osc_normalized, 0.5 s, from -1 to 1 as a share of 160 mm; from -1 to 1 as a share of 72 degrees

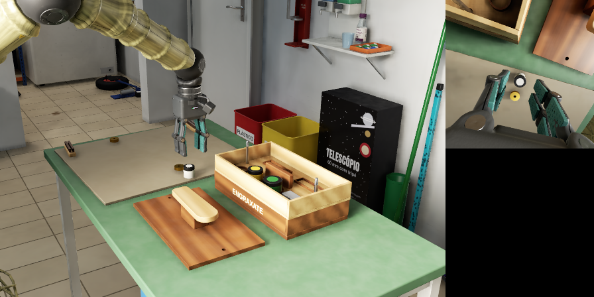R 760 -277 103, -1 -2 -100, -99 -15 1, 50. Camera 291 -1533 633, 38 85 -37, 91 -41 0

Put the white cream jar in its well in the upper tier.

[-0.016, 0.037, -0.125, 0.000, 0.000, 0.000, 0.10]
